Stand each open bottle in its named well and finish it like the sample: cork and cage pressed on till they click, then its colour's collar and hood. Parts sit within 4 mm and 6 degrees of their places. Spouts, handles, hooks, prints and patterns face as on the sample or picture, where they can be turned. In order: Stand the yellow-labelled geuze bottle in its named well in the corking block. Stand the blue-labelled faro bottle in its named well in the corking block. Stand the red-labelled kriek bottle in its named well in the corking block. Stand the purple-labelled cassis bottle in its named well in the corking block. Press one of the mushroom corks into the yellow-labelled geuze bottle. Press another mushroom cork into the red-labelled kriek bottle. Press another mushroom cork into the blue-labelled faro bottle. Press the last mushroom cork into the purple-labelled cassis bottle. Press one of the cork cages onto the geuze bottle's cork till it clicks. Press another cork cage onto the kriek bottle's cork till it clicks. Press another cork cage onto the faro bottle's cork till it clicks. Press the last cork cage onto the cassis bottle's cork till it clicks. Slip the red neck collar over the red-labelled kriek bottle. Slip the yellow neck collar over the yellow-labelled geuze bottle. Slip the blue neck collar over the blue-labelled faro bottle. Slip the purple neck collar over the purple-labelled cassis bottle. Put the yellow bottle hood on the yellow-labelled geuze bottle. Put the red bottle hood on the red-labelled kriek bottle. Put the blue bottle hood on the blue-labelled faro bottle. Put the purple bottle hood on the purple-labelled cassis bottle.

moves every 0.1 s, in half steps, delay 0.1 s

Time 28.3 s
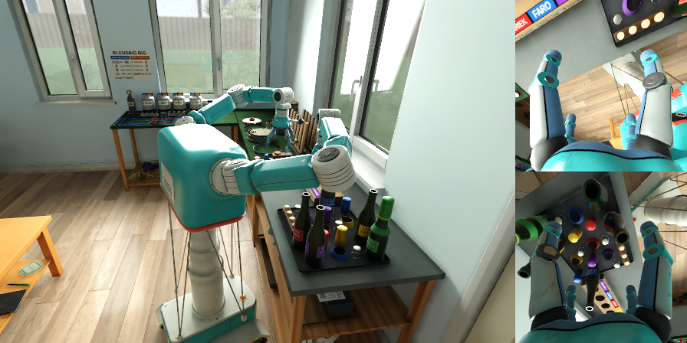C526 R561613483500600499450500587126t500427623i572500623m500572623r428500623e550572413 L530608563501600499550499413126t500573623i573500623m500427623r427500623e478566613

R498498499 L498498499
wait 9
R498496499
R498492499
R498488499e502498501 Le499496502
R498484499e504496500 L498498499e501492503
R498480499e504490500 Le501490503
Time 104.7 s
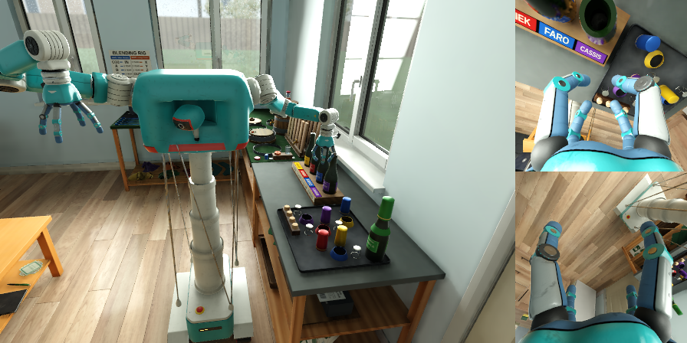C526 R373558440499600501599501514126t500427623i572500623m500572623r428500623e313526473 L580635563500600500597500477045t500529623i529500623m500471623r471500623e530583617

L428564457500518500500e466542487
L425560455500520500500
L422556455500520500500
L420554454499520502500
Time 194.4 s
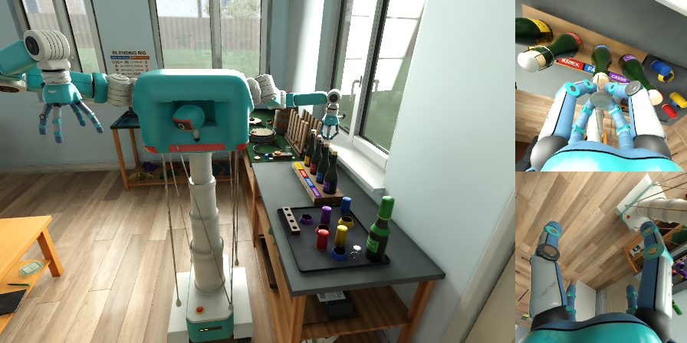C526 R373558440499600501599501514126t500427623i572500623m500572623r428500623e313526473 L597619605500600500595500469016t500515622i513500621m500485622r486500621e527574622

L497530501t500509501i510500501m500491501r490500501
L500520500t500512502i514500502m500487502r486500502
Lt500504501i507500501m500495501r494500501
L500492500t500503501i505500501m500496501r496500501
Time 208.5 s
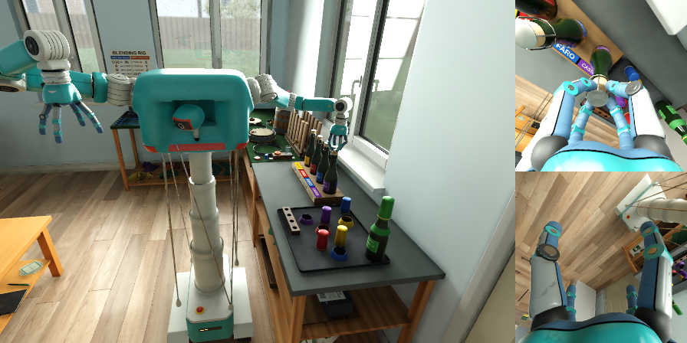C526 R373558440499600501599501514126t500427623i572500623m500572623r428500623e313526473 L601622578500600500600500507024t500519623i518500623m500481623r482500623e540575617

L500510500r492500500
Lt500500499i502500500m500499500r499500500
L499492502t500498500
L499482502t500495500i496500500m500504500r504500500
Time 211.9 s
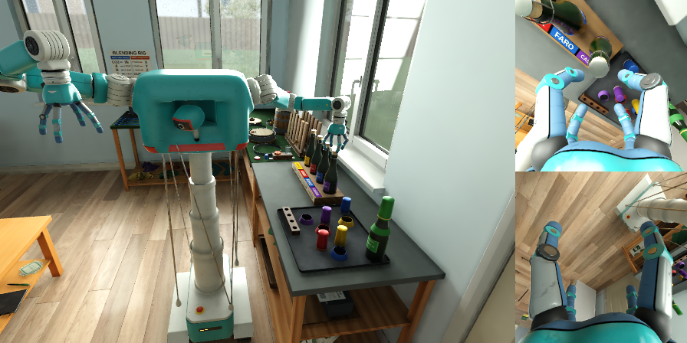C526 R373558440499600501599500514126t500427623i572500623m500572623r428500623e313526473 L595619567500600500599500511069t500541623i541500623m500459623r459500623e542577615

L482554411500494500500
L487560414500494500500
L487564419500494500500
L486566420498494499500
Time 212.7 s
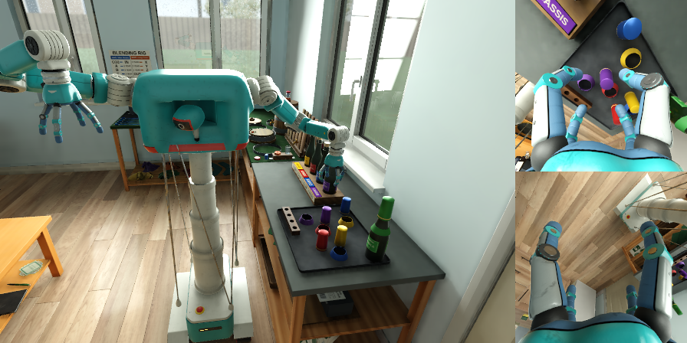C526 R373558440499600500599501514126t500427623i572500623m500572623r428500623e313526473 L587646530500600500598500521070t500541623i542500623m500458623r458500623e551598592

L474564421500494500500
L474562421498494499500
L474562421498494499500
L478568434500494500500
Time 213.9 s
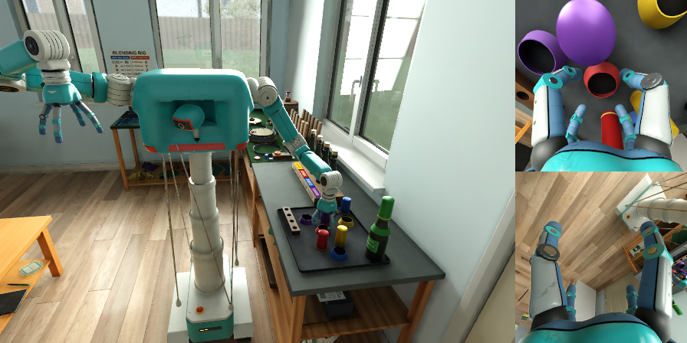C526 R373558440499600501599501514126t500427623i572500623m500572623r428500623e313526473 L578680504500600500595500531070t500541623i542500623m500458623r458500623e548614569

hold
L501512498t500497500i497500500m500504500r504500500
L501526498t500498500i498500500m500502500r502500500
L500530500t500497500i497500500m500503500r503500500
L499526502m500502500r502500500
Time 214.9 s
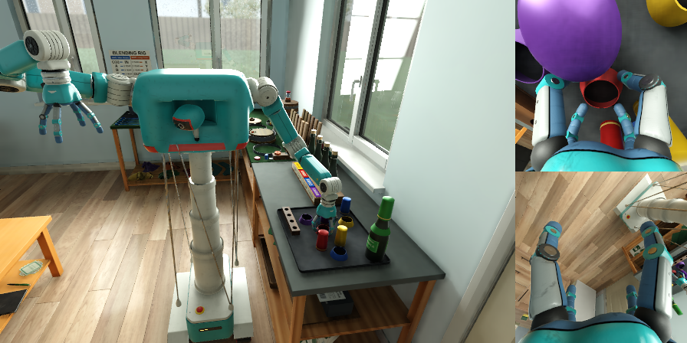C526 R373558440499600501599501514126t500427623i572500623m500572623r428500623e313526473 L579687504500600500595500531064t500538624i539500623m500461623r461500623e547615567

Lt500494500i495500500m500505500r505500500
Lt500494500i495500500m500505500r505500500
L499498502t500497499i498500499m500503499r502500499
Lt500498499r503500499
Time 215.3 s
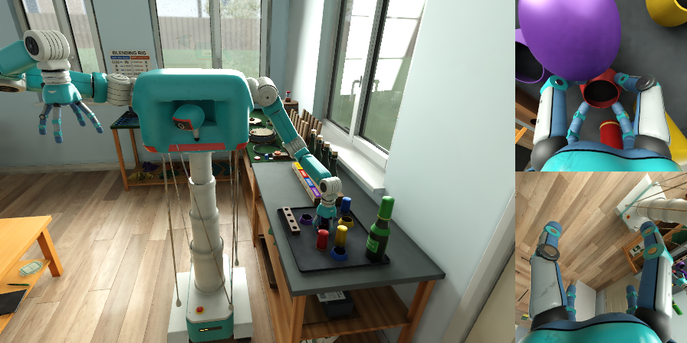C526 R373558440499600501599501514126t500427623i572500623m500572623r428500623e313526473 L579687504500600500595500531053t500532624i533500623m500466624r467500623e547615567

Lt500499499
hold
hold
L500478500e498502503
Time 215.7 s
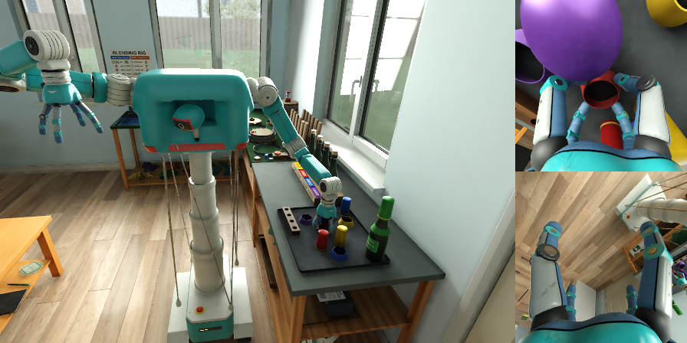C526 R373558440499600501599501514126t500427623i572500623m500572623r428500623e313526473 L578687504500600500595500531052t500533623i533500623m500467623r467500623e547615567

L500452500
L502426501r501500500
L503408506
L502406524499502502500
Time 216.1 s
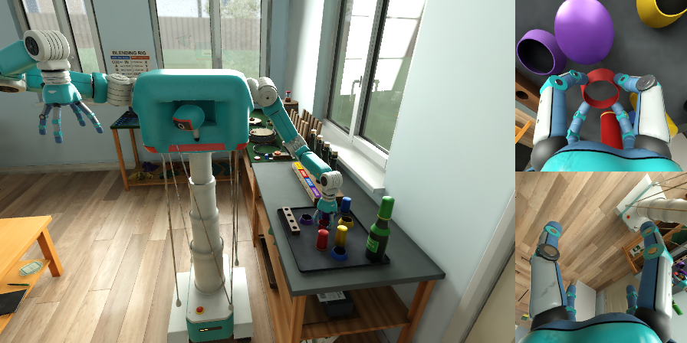C526 R373558440499600501599500514126t500427623i572500623m500572623r428500623e313526473 L579675504500600500595500531052t500533623i533500623m500467623r467500623e549612571

L504412546499504502500r502500500
L506426570500506500500
L506440586502506501500e490464575
L507450594502504501500i499500500
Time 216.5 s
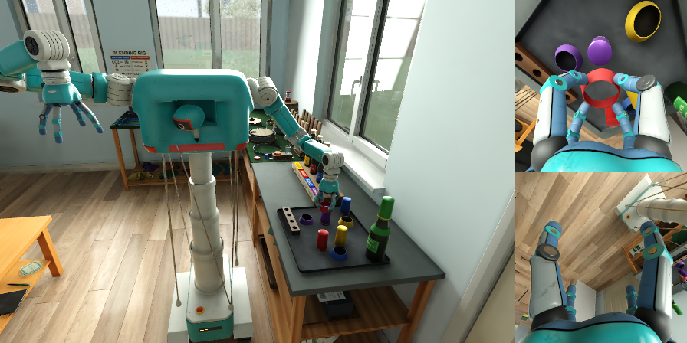C526 R373558440499600501599501514126t500427623i572500623m500572623r428500623e313526473 L579658516500600500596500528052t500533623i533500623m500467623r467500623e550605585

L503456596500504500500
L498456596500504500500
L496454597500504500500
L493454597500506500500
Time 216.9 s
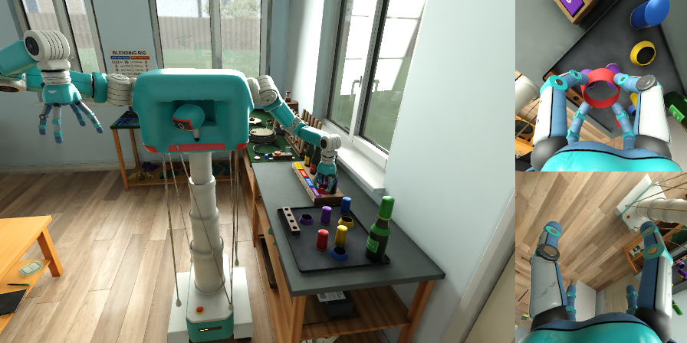C526 R373558440499600501599501514126t500427623i572500623m500572623r428500623e313526473 L580648537500600500597500525052t500533623i533500623m500467623r467500623e543594603

L489454595
L489452593500504500500
L490450594499506502500e435462550
L491450592e427482535
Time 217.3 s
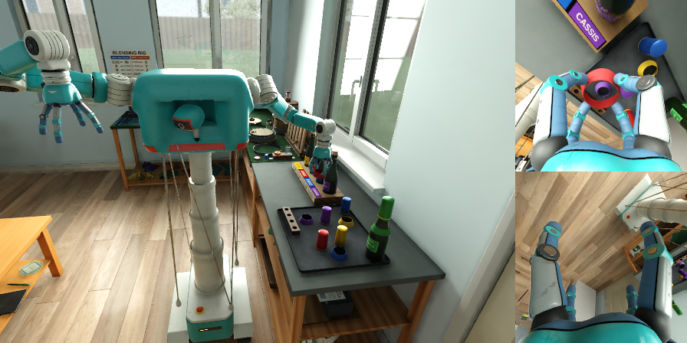C526 R373558440499600501599501514126t500427623i572500623m500572623r428500623e313526473 L578638558500600500598500521052t500533623i533500623m500467623r467500623e531583617

L491448592502504501500e428492526
L492444590502506501500e435494518
L495442589500504500500e443486516
L501446591500504500500e456468521
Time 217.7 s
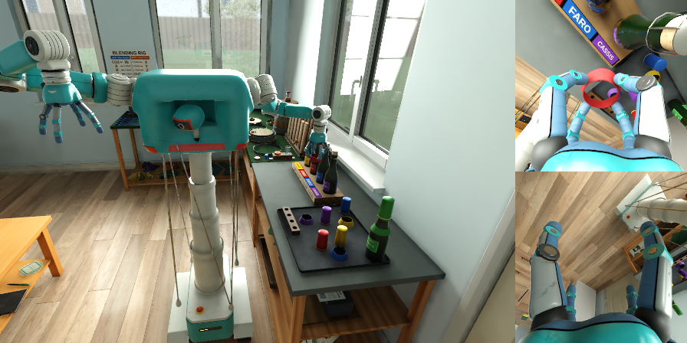C526 R373558440499600501599501514126t500427623i572500623m500572623r428500623e313526473 L576626578500600500598500517052t500533623i533500623m500467623r467500623e516580621

L508450592500504500500e469468517
L515456594500506500500e479484509
L522466595502506501500e492494502
L531474596502504501500e505492503
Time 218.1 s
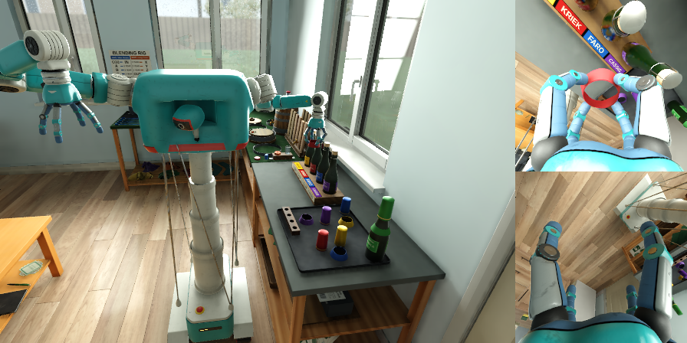C526 R373558440499600501599500514126t500427623i572500623m500572623r428500623e313526473 L578616598500600499599500514052t500533623i533500623m500467623r467500623e511576624

L538478595500504500500e517490503
L540482596500506500500e524490502
L540488594e531488502
L539490585503504499500e534486501
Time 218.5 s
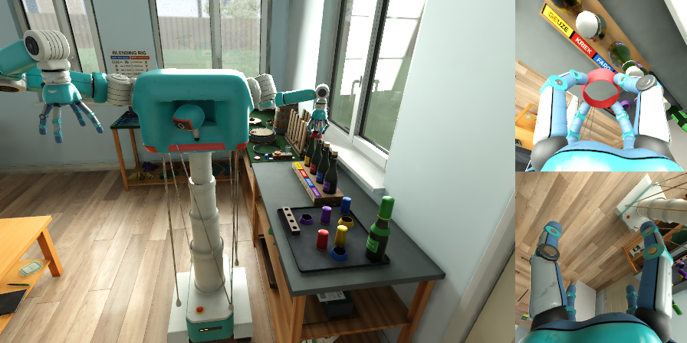C526 R373558440499600501599500514126t500427623i572500623m500572623r428500623e313526473 L586612619500600499599500510052t500533623i533500623m500467623r467500623e516573624

L531492571503506499500e532486500
L519500548
L511506525500502500500
L506504510500502500500
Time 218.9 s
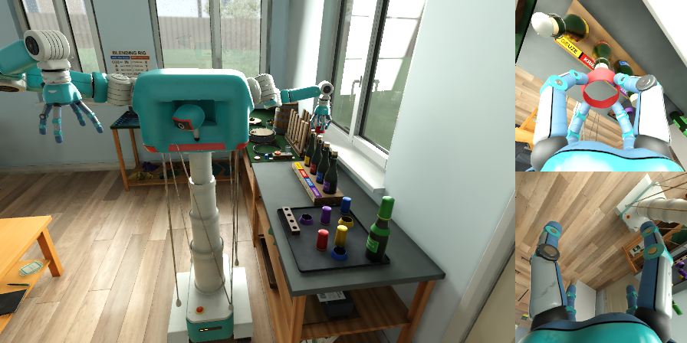C526 R373558440499600501599500514126t500427623i572500623m500572623r428500623e313526473 L592612633500600500600500507052t500533623i533500623m500467623r467500623e522571624

hold
hold
hold
L502516501i498500500
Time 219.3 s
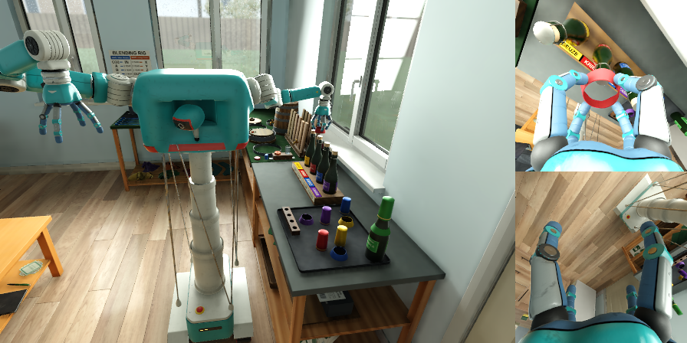C526 R373558440499600501599501514126t500427623i572500623m500572623r428500623e313526473 L593612634500600500600500506052t500533623i533500623m500467623r467500623e522571624

L503534502
L503550502
L502560501
L500566500e499536486
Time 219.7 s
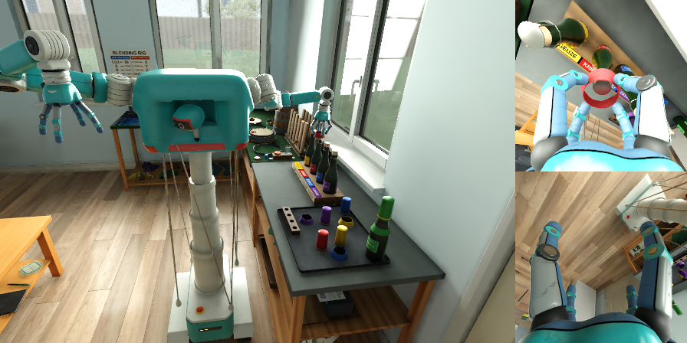C526 R373558440499600501599501514126t500427623i572500623m500572623r428500623e313526473 L593623634500600500600500507052t500533623i533500623m500467623r467500623e522575623

L500566500e500538484
L498566499e500534484
L498562499e501528487
L500548500e501520489
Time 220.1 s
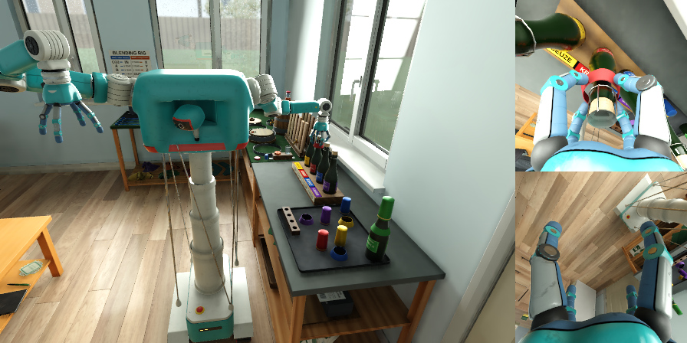C526 R373558440499600500599500514126t500427623i572500623m500572623r428500623e313526473 L593638634500600500600500507052t500533623i533500623m500467623r467500623e522583619

L500534500e503516490
L500516500
hold
hold
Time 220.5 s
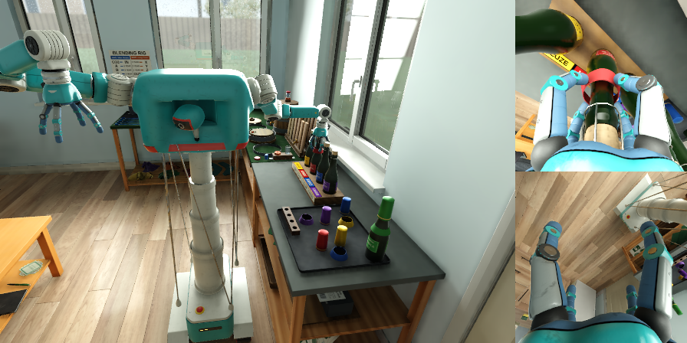C526 R373558440499600501599501514126t500427623i572500623m500572623r428500623e313526473 L593643634500600500600500507052t500533623i533500623m500467623r467500623e522585618

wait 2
Li499500500m500502500r501500500
Lt500499500m500501500
Lt500501500i501500500m500499500r499500500
Lt500502500i502500500m500498500r498500500
Lt500502500i502500500
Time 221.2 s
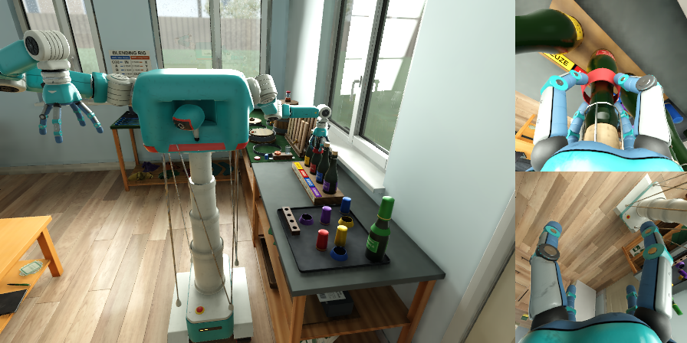C526 R373558440499600501599501514126t500427623i572500623m500572623r428500623e313526473 L593643634500600500600500507054t500533623i533500623m500466623r467500623e522585618

hold
Lt500503500i503500500m500497500r497500500
L500494500t500503500r497500500
L500488500t500503500i503500500m500497500r496500500
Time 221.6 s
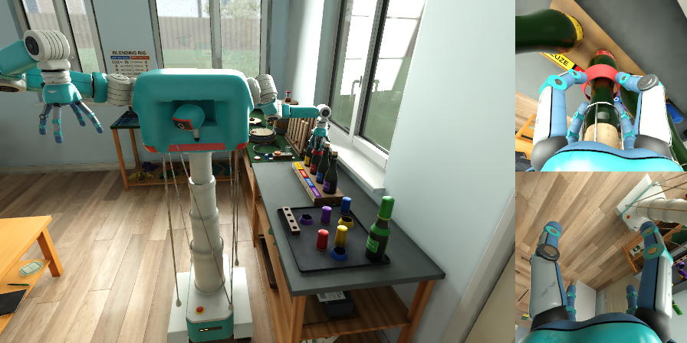C526 R373558440499600501599501514126t500427623i572500623m500572623r428500623e313526473 L593642634500600500600500507059t500536623i536500623m500464623r464500623e522585618

L502470501t500505500i506500500m500495500r494500500
L502450501
L500424500
L500404500m500498500e498460520
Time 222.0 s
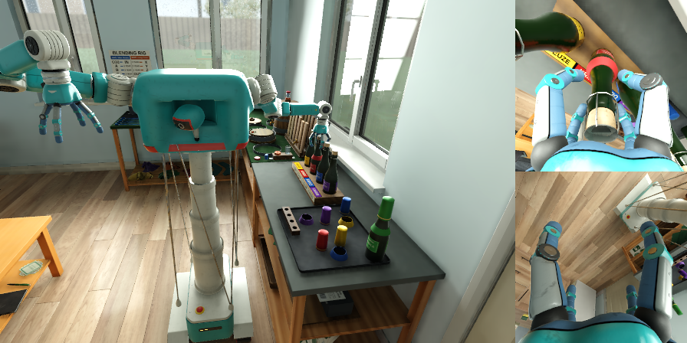C526 R373558440499600501599501514126t500427623i572500623m500572623r428500623e313526473 L593635634500600500600500507068t500541623i541500623m500460623r459500623e522580621

L500398500t500501500e502460517
L500406496e501462514
L496422475e499472511
L493440448500498500500e494486506
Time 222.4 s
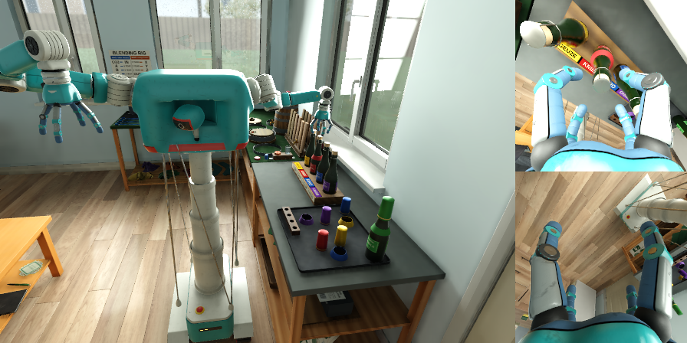C526 R373558440499600501599501514126t500427623i572500623m500572623r428500623e313526473 L593614633500600500600500507070t500542623i542500623m500458623r458500623e522572624

L487458421e496504500
L487474403500498500500
L489488395
L492496392499496502500
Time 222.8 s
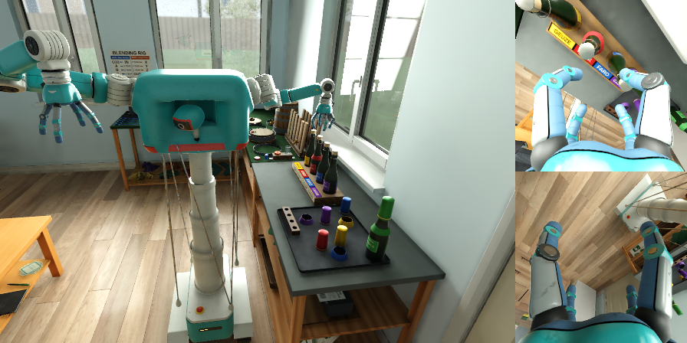C526 R373558440499600501599501514126t500427623i572500623m500572623r428500623e313526473 L590606615500600501600500508070t500542623i542500623m500458623r458500623e522574623

L495504391e528534479
L499512393498496499500
L503520394e540520479
L505526395500498500500e544506484
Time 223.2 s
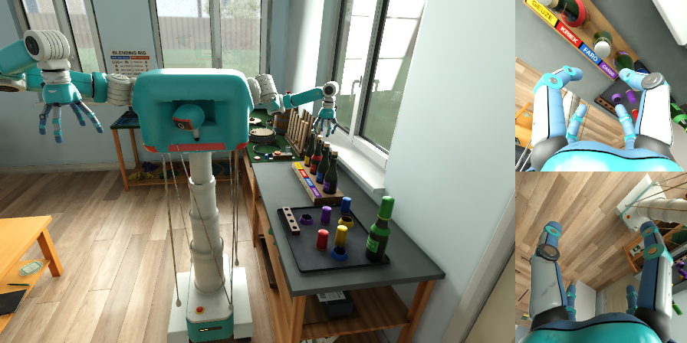C526 R373558440499600500599501514126t500427623i572500623m500572623r428500623e313526473 L589608591501600500599499511070t500542623i542500623m500458623r458500623e529580619

L509536399499498502500
L513546404499496502500e551518471
L518556411e548512472
L522564418498498499500e544522463
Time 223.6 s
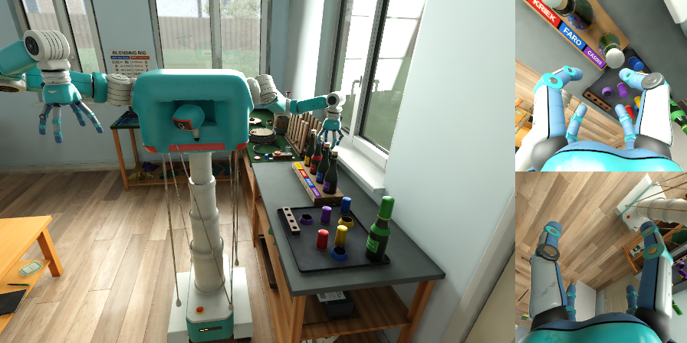C526 R373558440499600501599501514126t500427623i572500623m500572623r428500623e313526473 L592617569499600500599501513070t500542623i542500623m500458623r458500623e540582613

L523570423498498499500
L526574427500496500500
L529572425
L530568423
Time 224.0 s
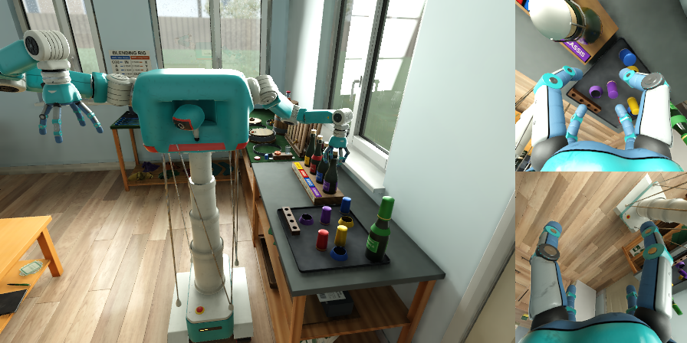C526 R373558440499600500599500514126t500427623i572500623m500572623r428500623e313526473 L597633552499600500599501515070t500542623i542500623m500458623r458500623e549591602

L532562419499498497500
L533556418499496497500
L533558418
L530564423500498500500e527534421
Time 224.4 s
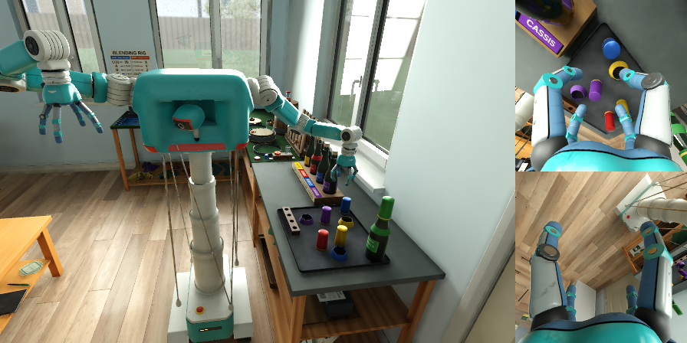C526 R373558440499600501599500514126t500427623i572500623m500572623r428500623e313526473 L604647533500600500599500517070t500542623i542500623m500458623r458500623e557597586

L523578439500496500500e511536428
L514590460e499534442
L506596481
L500596496498498499500
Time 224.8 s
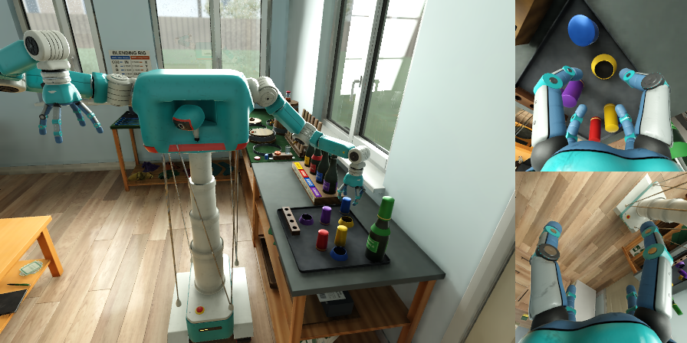C526 R373558440499600501599500514126t500427623i572500623m500572623r428500623e313526473 L609665521499600500598501519070t500542623i542500623m500458623r458500623e558605572

L499576502
L499552502501498498500
L500524500
hold
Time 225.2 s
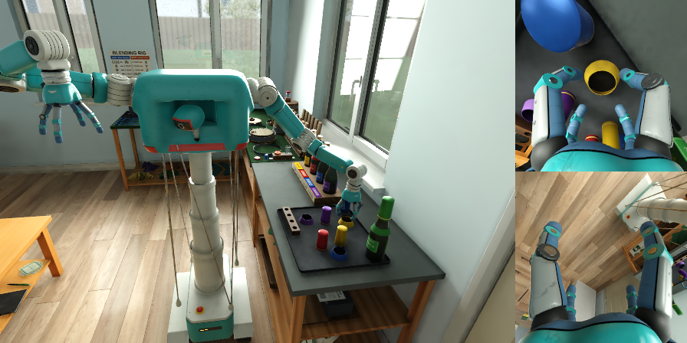C526 R373558440499600501599500514126t500427623i572500623m500572623r428500623e313526473 L609680521500600500598500520070t500542623i542500623m500458623r458500623e557608568

hold
hold
hold
L500512500t500496500i496500500m500503500r504500500
L500526500t500498500i498500500r503500500
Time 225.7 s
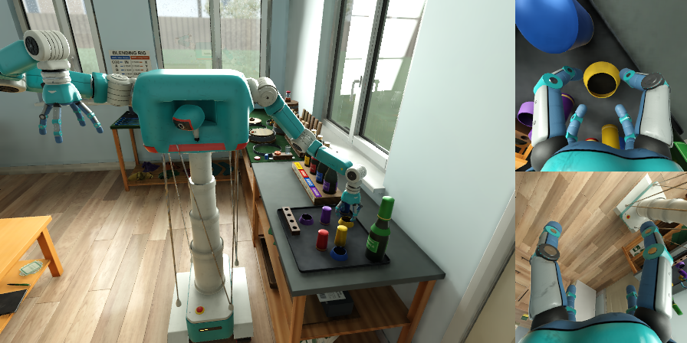C526 R373558440499600501599501514126t500427623i572500623m500572623r428500623e313526473 L609681521500600500598500520070t500542623i542500623m500458623r458500623e557608568

L500528500t500497500i497500500r503500500
L500522500i497500500m500503500r503500500
L500512500t500499500i499500500m500501500r501500500
hold
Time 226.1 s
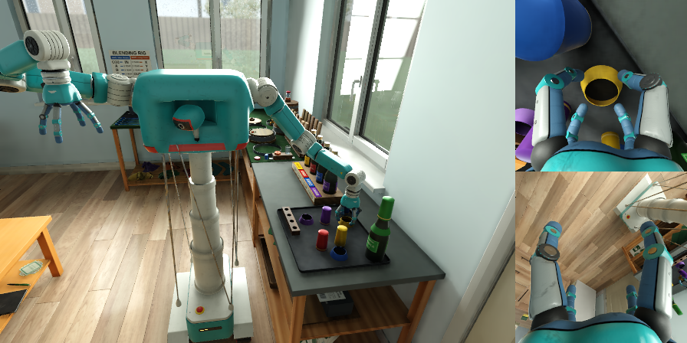C526 R373558440499600501599501514126t500427623i572500623m500572623r428500623e313526473 L609687521500600500598500520064t500539623i539500623m500462623r462500623e557609565

hold
Lt500495500i496500500m500504500r505500500
Li495500500m500505500
Lt500495500i495500500m500505500r506500500
Lt500494500i495500500m500505500r506500500
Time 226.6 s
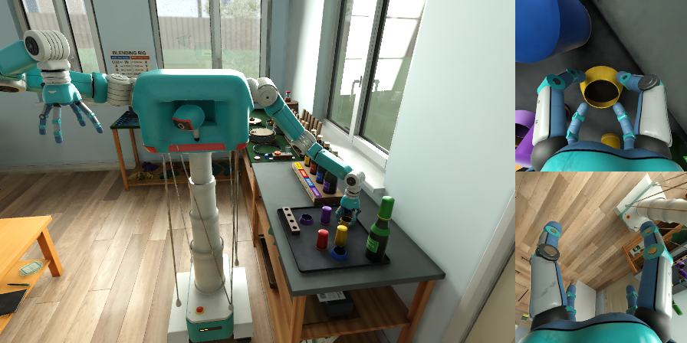C526 R373558440499600501599501514126t500427623i572500623m500572623r428500623e313526473 L609687521500600500598500520057t500535623i535500623m500465623r465500624e557609565

Lt500494500i495500500m500505500r505500500
Lt500499500i499500500m500501500r502500500
Lt500499499i498500499m500503499r503500499
hold
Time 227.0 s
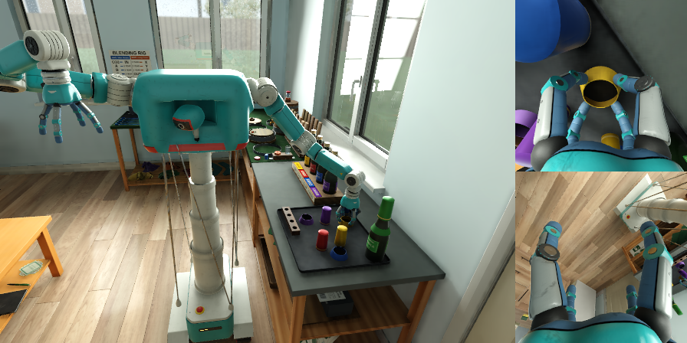C526 R373558440499600501599500514126t500427623i572500623m500572623r428500623e313526473 L609687521500600500598500520052t500532624i533500624m500467624r468500624e557609565

hold
Lr502500499
Lm500501500
L500496500
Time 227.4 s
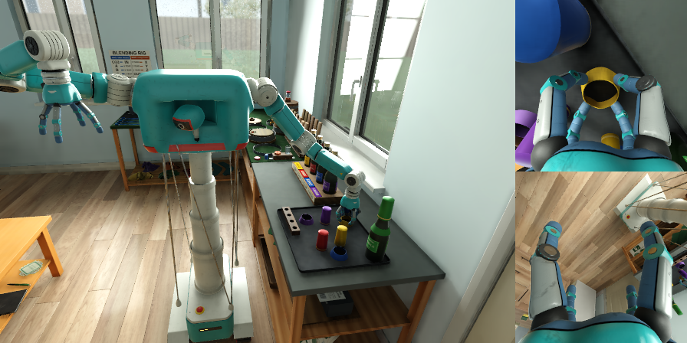C526 R373558440499600501599501514126t500427623i572500623m500572623r428500623e313526473 L609687521500600500598500520051t500532623i533500623m500468623r469500623e557609565

L500476500
L502452501
L502424501e504486530
L498404503e505482535
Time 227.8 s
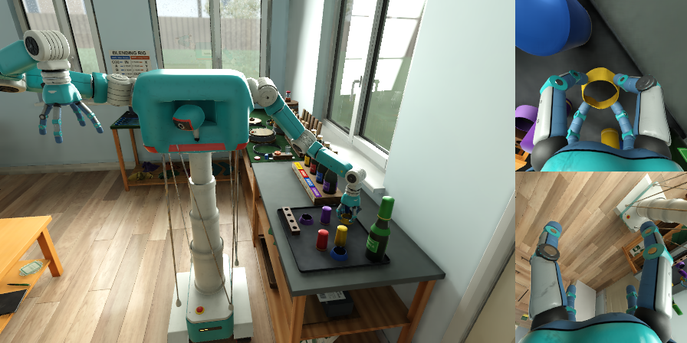C526 R373558440499600501599501514126t500427623i572500623m500572623r428500623e313526473 L609680521500600500598500520051t500532623i533500623m500468623r469500623e557607569

L489396515499502502500e504476546
L480400528
L465410545500502500500
L453424558500502500500m500502499
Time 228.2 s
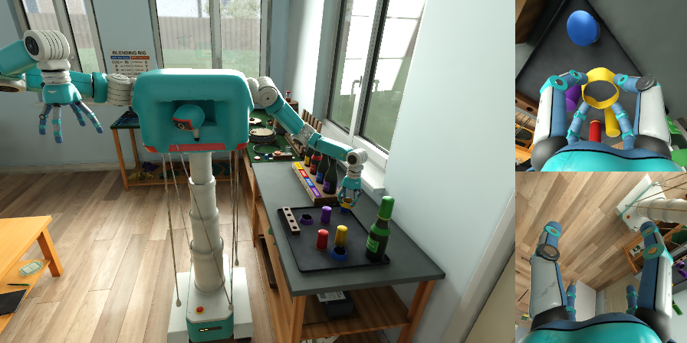C526 R373558440499600501599501514126t500427623i572500623m500572623r428500623e313526473 L606658525500600500598500519051t500532623i533500623m500468623r469500623e557601582

L445436568499502502500
L443442576499502502500
L447446580r501500500e445474577
L451450585500502500500e441472572
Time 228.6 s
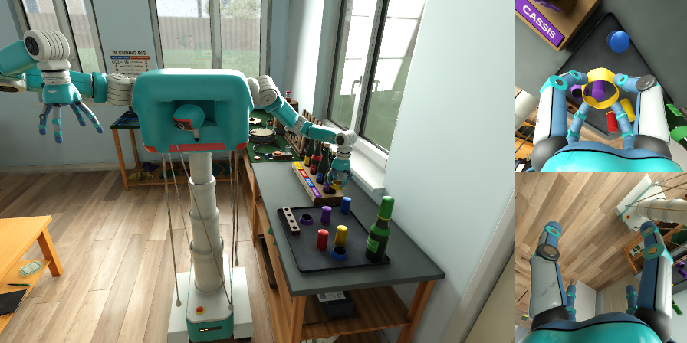C526 R373558440499600501599501514126t500427623i572500623m500572623r428500623e313526473 L594645541500600500598500518050t500532623i533500623m500468623r469500623e546595599

L454454589500504500500e437464570
L456454590e435458566
L460456590501502503500m500501500e431456560
L463458594
